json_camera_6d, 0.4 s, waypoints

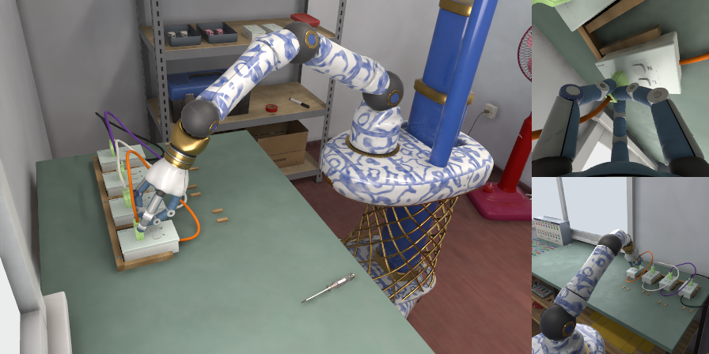R -253 95 962, -49 84 23, 78 54 -32, 6, tips 0 -15 145, 0 0 138, -16 8 147. Base. Camera 686, 5 -84 -54
{"arm": {"position": [-0.253, 0.095, 0.962], "rotation": [0.392, -0.019, 0.920, 0.777, 0.543, -0.320], "gripper": 0.006, "thumb": [0.000, -0.015, 0.145], "index": [0.000, 0.000, 0.138], "middle": [-0.016, 0.008, 0.147]}, "base": [0.000, 0.000, 0.000]}

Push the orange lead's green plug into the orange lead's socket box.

{"arm": {"position": [-0.253, 0.096, 0.963], "rotation": [0.401, -0.037, 0.915, 0.781, 0.536, -0.320], "gripper": 0.008, "thumb": [0.000, 0.001, 0.136], "index": [-0.011, -0.006, 0.129], "middle": [0.006, -0.004, 0.132]}, "base": [0.000, 0.000, 0.000]}
